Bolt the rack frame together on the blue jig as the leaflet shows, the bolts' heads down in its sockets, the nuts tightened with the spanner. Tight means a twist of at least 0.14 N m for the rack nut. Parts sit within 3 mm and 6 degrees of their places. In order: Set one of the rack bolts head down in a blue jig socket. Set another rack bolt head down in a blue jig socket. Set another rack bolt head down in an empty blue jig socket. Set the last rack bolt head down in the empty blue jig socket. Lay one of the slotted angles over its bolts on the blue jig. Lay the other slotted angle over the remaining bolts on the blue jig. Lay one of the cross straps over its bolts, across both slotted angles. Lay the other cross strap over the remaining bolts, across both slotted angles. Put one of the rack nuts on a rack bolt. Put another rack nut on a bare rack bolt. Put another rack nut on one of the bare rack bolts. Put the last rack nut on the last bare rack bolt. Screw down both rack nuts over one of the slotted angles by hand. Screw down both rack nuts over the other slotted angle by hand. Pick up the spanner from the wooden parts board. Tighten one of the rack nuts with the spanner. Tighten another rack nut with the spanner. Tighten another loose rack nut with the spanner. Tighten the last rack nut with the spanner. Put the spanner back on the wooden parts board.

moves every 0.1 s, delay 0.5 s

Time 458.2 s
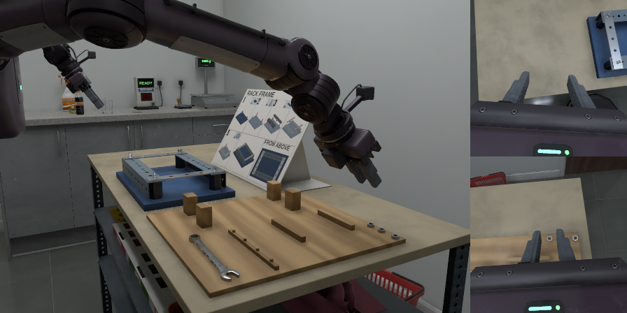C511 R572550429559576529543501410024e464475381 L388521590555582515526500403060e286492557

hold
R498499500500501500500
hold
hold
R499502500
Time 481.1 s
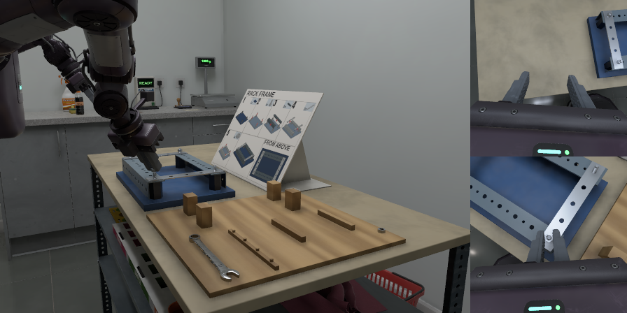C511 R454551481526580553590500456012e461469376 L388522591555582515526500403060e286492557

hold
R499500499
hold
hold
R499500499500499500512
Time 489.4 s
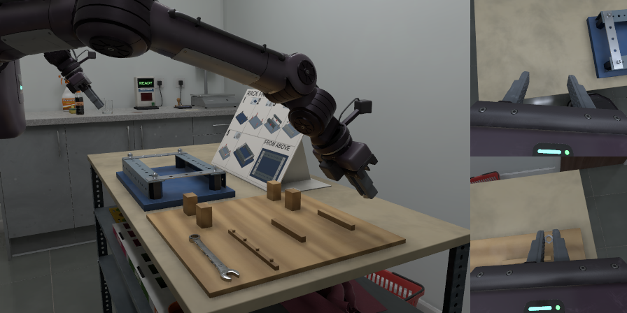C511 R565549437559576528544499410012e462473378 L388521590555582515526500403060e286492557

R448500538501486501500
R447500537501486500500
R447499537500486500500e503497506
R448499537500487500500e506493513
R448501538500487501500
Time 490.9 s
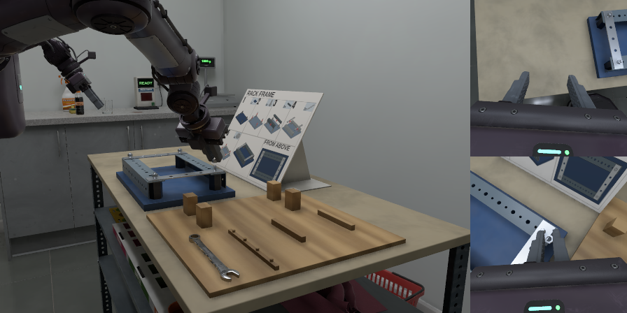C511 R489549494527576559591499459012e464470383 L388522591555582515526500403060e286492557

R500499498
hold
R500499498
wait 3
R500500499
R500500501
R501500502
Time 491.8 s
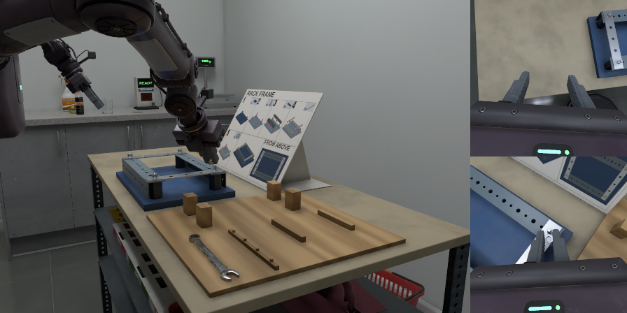C511 R489550495526577559592499460012e464470383 L388522591555582515526500403060e286492557

R501500503
R501500504
R502500504
R502501503
R501501503
R501502502
R501503501
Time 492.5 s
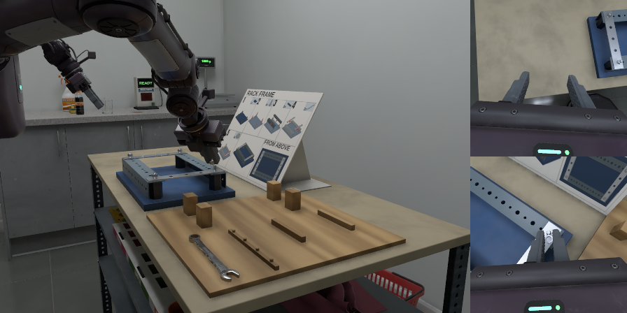C511 R489550496526577559592499460012e465470385 L388522591555582515526500403060e286492557

R500504499
R500505499e501499503
R500505499
R499503499
R499503498
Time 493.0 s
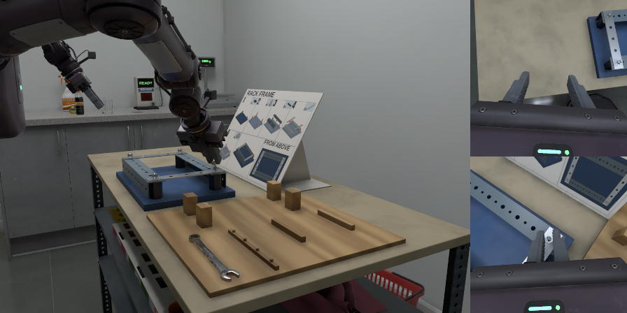C511 R490551499526577559592499460012e466471388 L388522591555582515526500403060e286492557

hold
hold
R499500498500500500512
hold
hold
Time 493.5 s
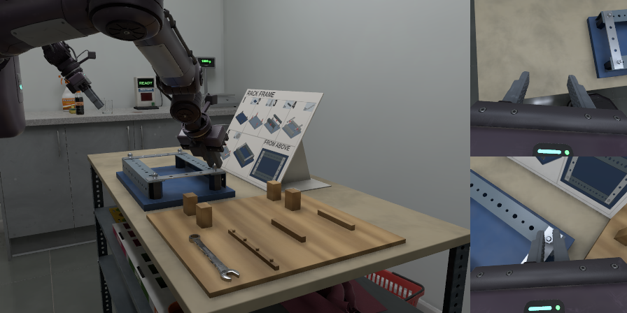C511 R491554499526577559592499460012e466471388 L388522591555582515526500403060e286492557

hold
R500499499
hold
hold
R499494499
R499489499
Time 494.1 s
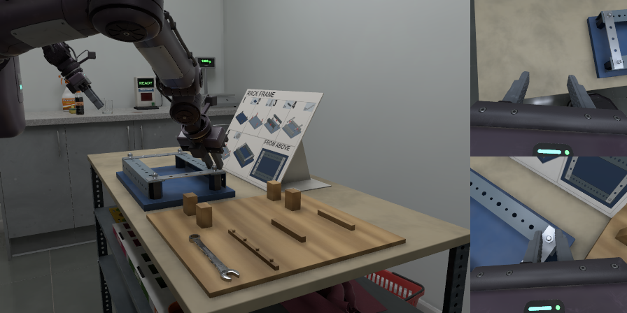C511 R490554499526577559592499460024e466471388 L388522591555582515526500403060e286492557

R500485499
R500483499
R500484499
R500488498
R500493498
hold
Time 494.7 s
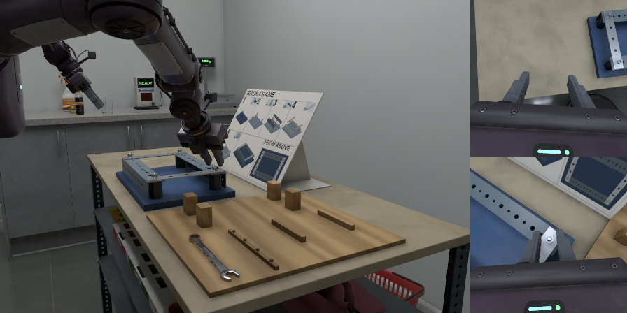C511 R490550499526577559592499460024e465469388 L388522591555582515526500403060e286492557

hold
B500499500
B502490500
B506476500
B509463500
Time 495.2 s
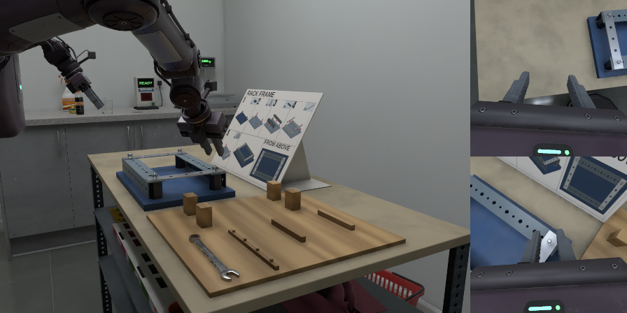C511 R491545499526577559592499460024e465467387 L388522591555582515526500403060e286492557

R504501494501500501500 B510459500
B509463500
B506476500
hold
hold
hold
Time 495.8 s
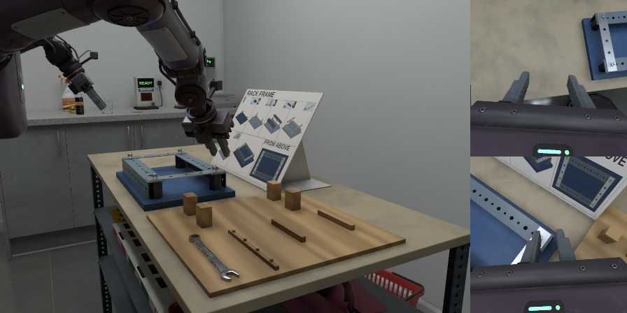C511 R498545490526577559592499460024e474468375 L395522581555582515526500403060e295491546

hold
hold
hold
hold
hold
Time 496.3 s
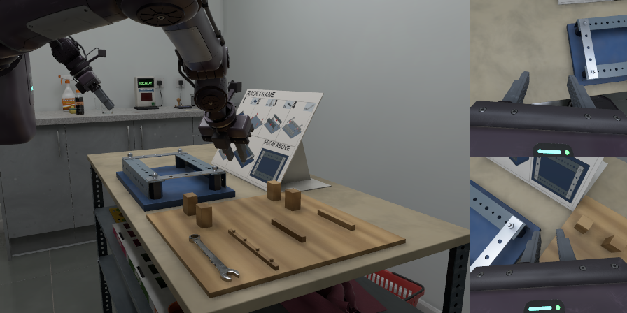C511 R503545483526577559592500460024e478467371 L401522575555582515526500403060e299492540

hold
hold
hold
Le497489498
Le494478496
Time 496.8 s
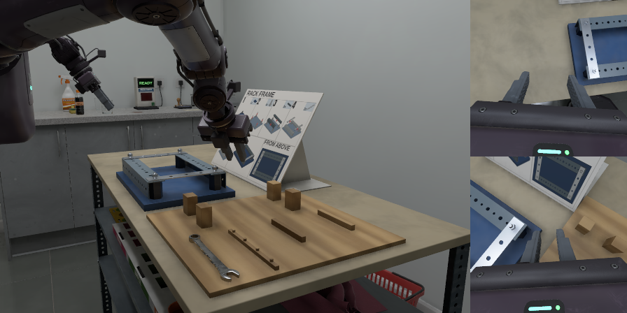C511 R504545482526577559592500460024e478468371 L402521574555582515526500403060e299492541

Le494476496
Le494478496
Le496477494
Le496477494
Le498476494
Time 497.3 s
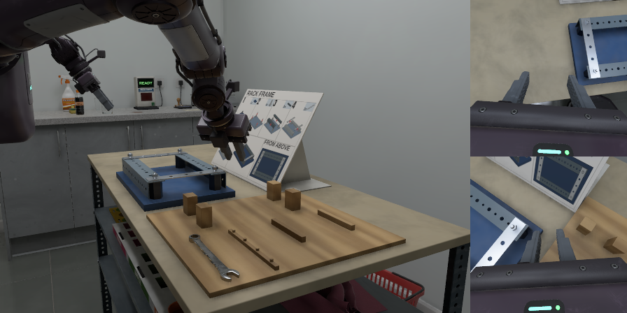C511 R504545483526577559592500460024e478467371 L401521575555582515526500403060e297487540

Le499475494
Le499475493
Le501474493
Le502474493
Le504473493
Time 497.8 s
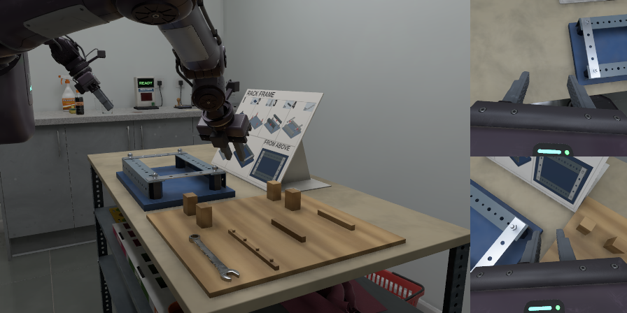C511 R504545483526577559592500460024e478468371 L401522575555582515526500403060e295474536

Le505472492
Le507472492
Le508473492
Le510473493
Le512472493
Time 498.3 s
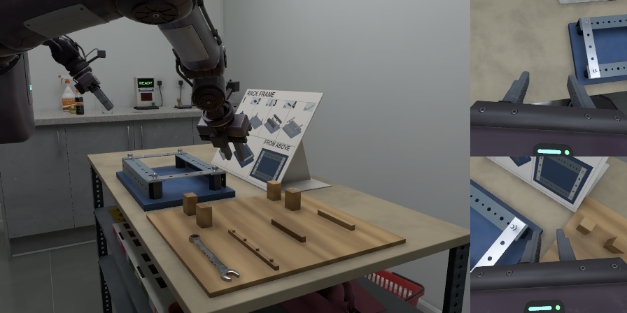C511 R504545483526577559592500460024e478468371 L401522575555582515526500403060e295459531

L499499499500500500464e514472493
R497501500498497501500 L503500502500497500500e514480500
R494502503495492501500 L509502506500492501500
R490503509489483502500 L518506512498483503500
R485506514482473503500 L527509519497474505500
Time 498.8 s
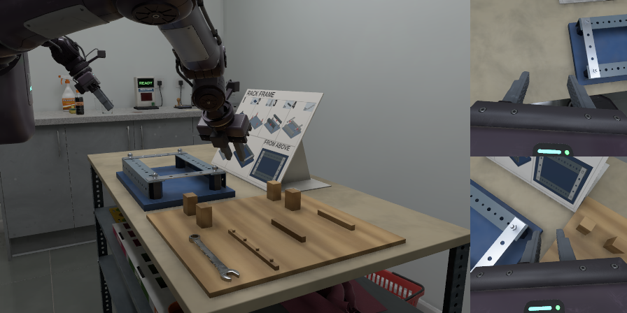C511 R504545483526577559592500460024e478467371 L401522575555582515526500403060e300444526

R485505515480471501500 L529510517497472505500
R487504512483476499500 L524509509497474503500
R488502508486479499500 L518507503498476503500
R489502506486480499500 L515505500498477503500e542503529
R490502506486480497500e492494548 L514505497497476503500e548493520
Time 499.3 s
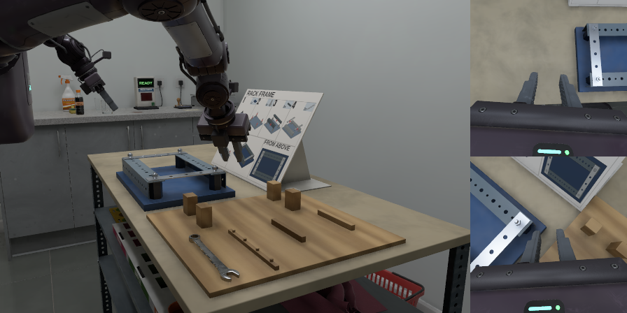C511 R500546486513584552598498479024e480463382 L407523579548584523544499410024e311439537

R491503507487480496500e490497546 L515508493495474502500e556481510
R492504508488481496500 L516509489495472502500
R493504507488482495500 L516510485494469502500
R494503506490484495500 L518513480492462501500e562499504
R495502504493488496500 L519515476491454500500e562509504
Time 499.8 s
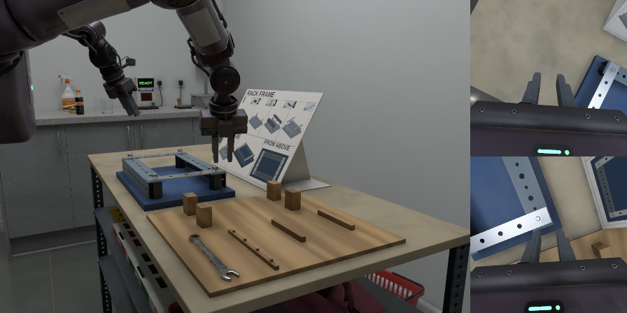C511 R494549492496597525597498525024e478457408 L420529583527589537581500441024e333441554

R498501502497494498500 L520517474490451498500e555513502
R499499499499498499500 L522516474491450496500e545515501
L525515477492450494500
R499499498 L528516481492451493500
L531516486494451492500
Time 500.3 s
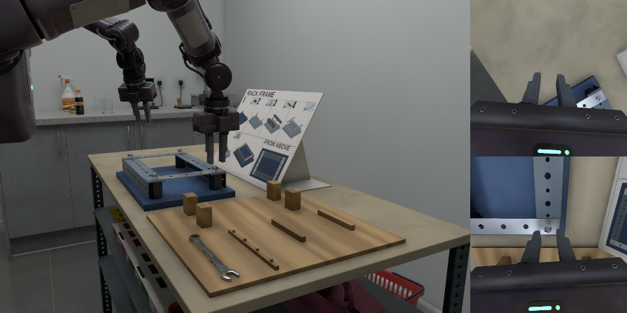C511 R490551497499600502583500556024e470454428 L429535576500594533600499502024e366436556

L534515489496451491500
L532514491497456491500
L527511492498463492500
L520507494500473494500
L511504496500483496500
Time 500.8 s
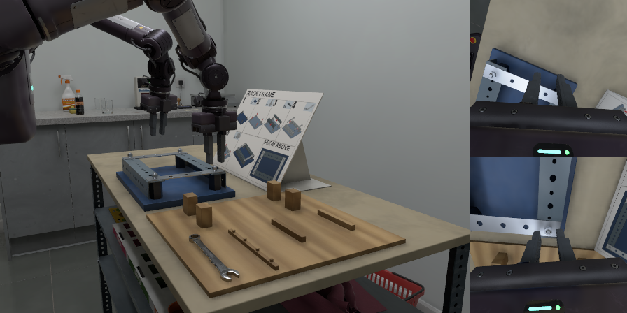C511 R490551497500600500581500559024e470454429 L444545564488599509556499583024e384446557

L505501498
L501500499500498499500
hold
hold
hold
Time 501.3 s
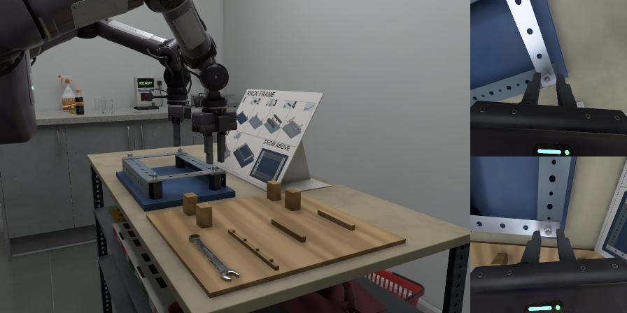C511 R490551498500600500581500559024e470454429 L458551560498600500489500599024e389454559

hold
L499498498
hold
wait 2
R499501498 L499501498
R499503499 L499503498
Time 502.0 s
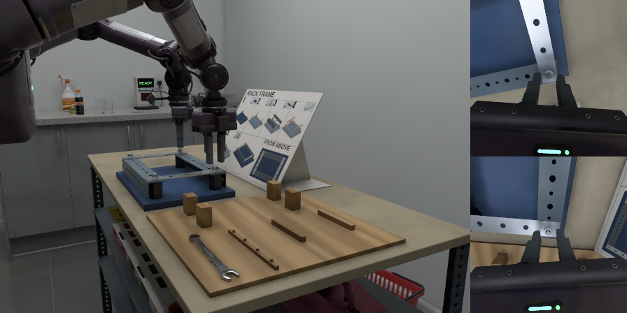C511 R490551498500600500581500559024e470454429 L459552560500600500485500599024e389454559

R499506499 L499505499
R499507499 L499506500
R499506499 L499506499
R499504498500500500497 L499504498501500500497
hold
hold
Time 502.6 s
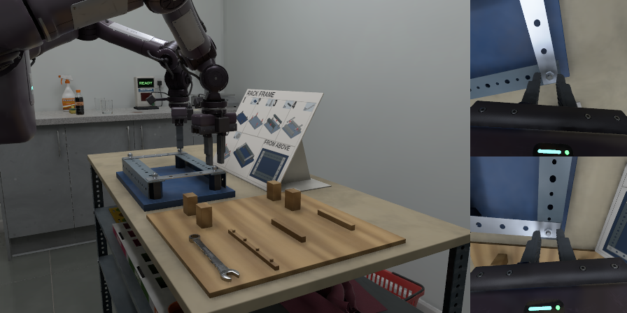C511 R490553498500600500581500559024e470455429 L459553560500600500485500599024e389455559

R499499499
R499499499500500500497 L499499499500500500497
hold
R499500498501500500497 L499499499500500500497
hold
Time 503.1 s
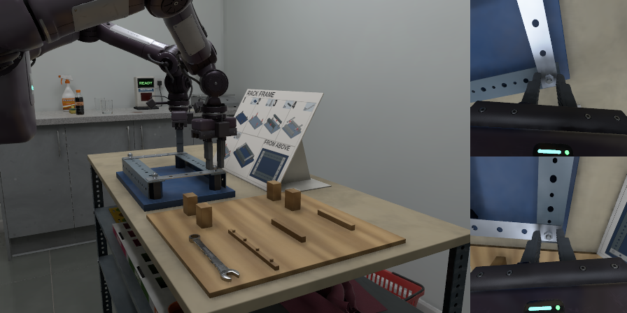C511 R490555498500600500581500559021e470456430 L459555560500600500485500599021e390456559

R499499498500500500497 L500499498500500500497
R500499499
R500499499500500500497 L500499498500500499497
hold
R499499499500504500500 L499499499500504500500
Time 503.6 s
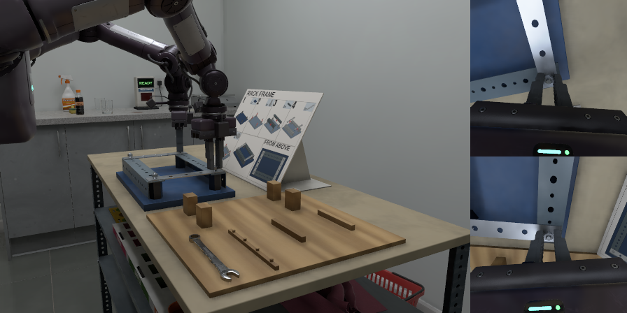C511 R490555498500600500581500559015e470456429 L459555560500600500485500599015e390456559

R499499499500523500496 L499499499500524500496
R499499499501544500509 L499499499500545500509
R499499498501553500500 L499499498500553500500
R499499498500554500500 L500499498501555500500
R499499498500554500500 L499499498500555500500e506494494
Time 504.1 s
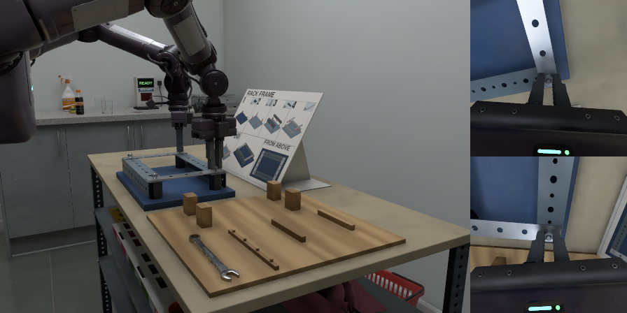C511 R490555498500600500582500557012e470456430 L459555560500600500488500599012e390455559

R499499499500555500500e501507502 L499499499500555500500e504501498
R499499499500555500500e498501504 L499499499500555500500e503503500
R499499499500554500500e499502503 L499499499500555500500e503502499
R499499499500554500500e499501503 L499499498500555500500e503502499
R499499499500555500500e498500503 L499499498500555500500e503502499
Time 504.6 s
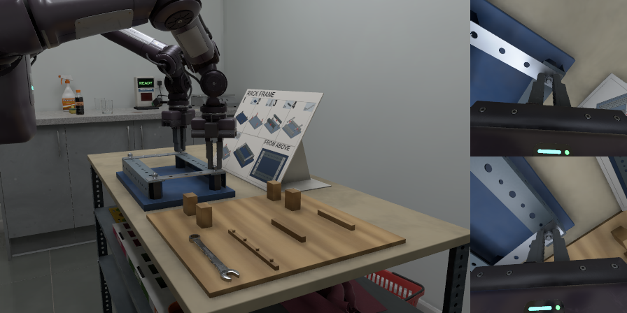C511 R490555498500600500594500466013e474464428 L459555560500600500575500566012e391450556

R499499499500555500500e499502503 L499499498500555500500e503502499
R499499499500554500500e499502502 L499499498500555500500e503501499
R499499499500554500500e499501503 L499499498500555500500e504502499
R499499499500555499500e499502503 L499499498499555500500e504502499
R499499499500555499500e499502502 L499499498499555500500e504502499
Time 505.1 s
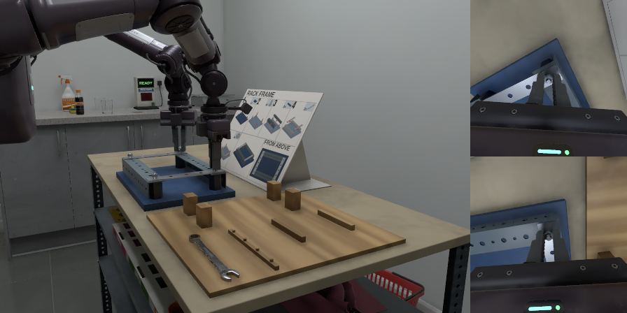C511 R490555498500600500516500401013e473463428 L459555560500600500594500466013e391450556

R499499499501554500500e499501502 L499499498500555500500e504502499
R499499499501554500500e499501502 L499499498500555500500e504503499
R499499499501555500500e499502503 L499499499500555500500e504503499
R499499499500555500500e499503503 L499499499499555500500e504502499
R499499499500554500500e500503503 L499499499499555500500e504502499
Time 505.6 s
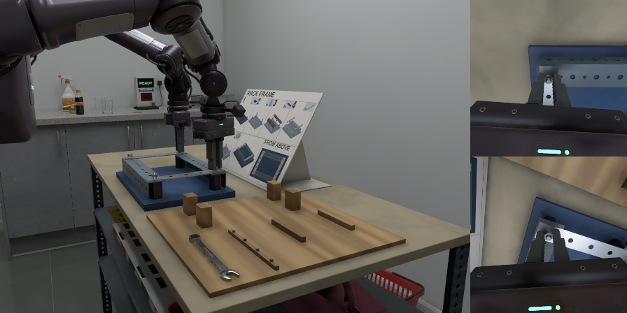C511 R490555498500600499422500437013e473464428 L459555560500600500516500401013e391450556

R499499499501554500500e499501502 L499499499500555500500e504502499
R499499499501551500500 L499499498500551500500e504503499
R499499499500531500500 L499499498500531500500
R499499499500511500500 L499499499500511500500
hold
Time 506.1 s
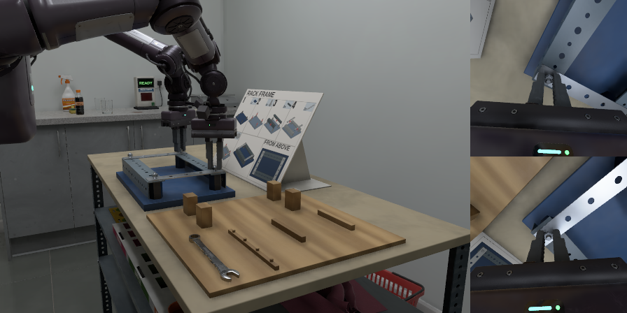C511 R490556498500600499407500537013e473464428 L459555560500600500422500438013e391450556

hold
R499499499501499500510 L499499499500499500510
R499499499501499500508 L499499499500500500508
hold
R499499499500500500500
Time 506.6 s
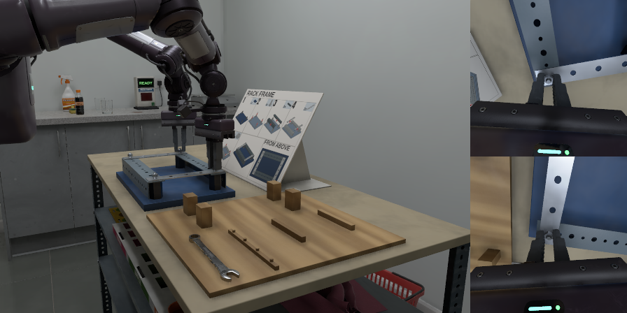C511 R490556498500600499436501577013e474465428 L459555560500600500401500483013e391450556

R500499498500496500500 L499499498500496500500
R500500498500476500500 L500499498500475500500
R500500498500455500500e494489506 L500499498501454500500e501513506
R499499498500445500500 L499499499501445500500
R499499498500444500500 L498499499500444500500
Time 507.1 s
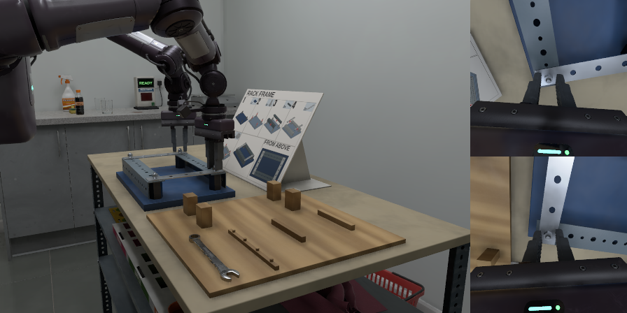C511 R490555498500600500435500576021e474465428 L459555560500600500401500483021e391450556

R499499498500444500500e492487507 L499499498500444500500e501514505
R499499498500443500500 L500499498500443500500
R500499498500444500500 L499500499500443500500e504506500
R500499498500444500500e495495505 L500499499500444500500e504500498
R499499498500444500500e498500503 L500498498500444500500
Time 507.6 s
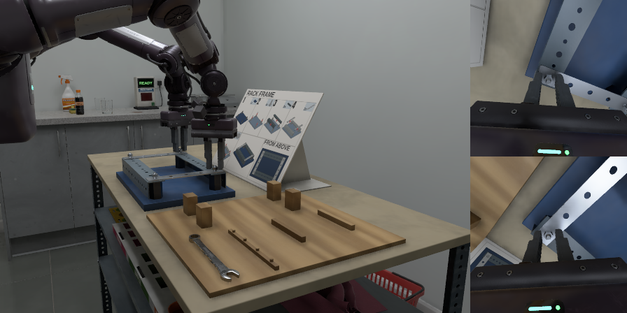C511 R490556498500600500400500507021e472459429 L459555560500600500444500417021e390455559

R499500499501444500500e500502502 L500499498501444500500e504500498
R499500499501443500500e500503502 L499500499501444500500
R500499498500443500500e500503502 L499498499500443500500e504500498
R500499498500444500500e500503502 L499499499500443500500
R499499499500444500500e500502503 L500498499500444500500e504500497
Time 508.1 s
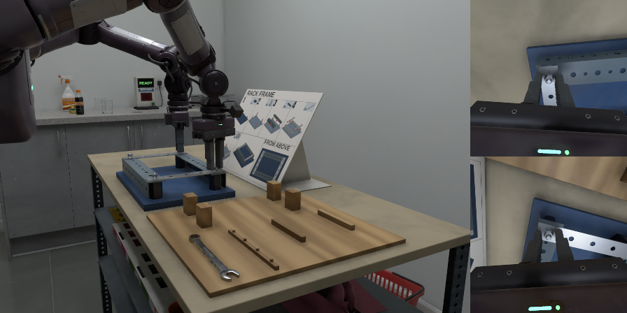C511 R490555498500600499448500414021e469454431 L459555560500600499548499412021e389458561

R499499498500444500500e499502503 L499500498500444500500e504498497
R499499498500444500500e499501502 L499499498501443500500
R499499498500443500500e499502503 L499499498500443500500e504500498
R500500499500443500500e500504503 L499499499500444500500
R500500499500444500500e500503503 L499498499500444500500e504501498
